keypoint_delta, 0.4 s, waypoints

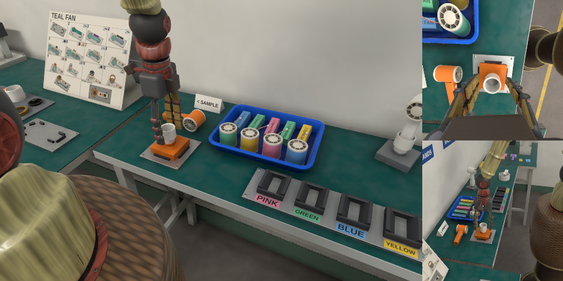R -136 442 617, 0 100 1, -38 1 -93, 67. Camera 515, -3 62 79, 100 4 0

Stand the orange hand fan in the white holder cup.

R506465505508499518493499483
